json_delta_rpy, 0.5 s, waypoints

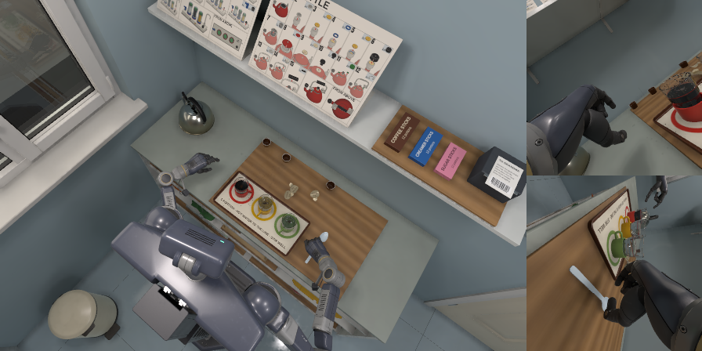R 460 -266 880, 61 -1 -79, 3 100 1, 14, tips 17 26 106, 17 67 107, 6 43 74, -10 40 66, -21 39 60. L 456 341 953, 66 -24 -71, -66 24 -71, 32, tips 15 -14 125, 15 -79 126, 6 -44 74, -10 -40 66, -22 -39 60. Base. Camera -5 -210 2347, 37 22 -91, 60 -80 5

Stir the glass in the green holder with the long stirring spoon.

{"right": {"position": {"x": -0.1, "y": -4.1, "z": -9.7}, "rotation": {"roll": -0.8, "pitch": -0.8, "yaw": 1.4}, "thumb": {"thumb_x": -0.3, "thumb_y": 0.2, "thumb_z": -0.2}, "index": {"index_x": 0.0, "index_y": 0.3, "index_z": 0.1}, "middle": {"middle_x": -0.2, "middle_y": 0.5, "middle_z": 0.1}, "ring": {"ring_x": -0.1, "ring_y": -0.1, "ring_z": 0.0}, "little": {"little_x": -0.1, "little_y": 0.0, "little_z": -0.3}}, "left": {"position": {"x": -0.3, "y": 0.2, "z": -0.3}, "rotation": {"roll": -0.1, "pitch": 0.0, "yaw": 0.0}, "grip": 0.33, "index": {"index_x": 0.1, "index_y": -0.6, "index_z": 0.0}, "middle": {"middle_x": 0.0, "middle_y": -0.1, "middle_z": -0.3}, "ring": {"ring_x": -0.1, "ring_y": -0.3, "ring_z": -0.4}, "little": {"little_x": 0.2, "little_y": 0.0, "little_z": 0.1}}, "base": {"forward": 0.0, "left": 0.2, "turn_left": 0.0}}
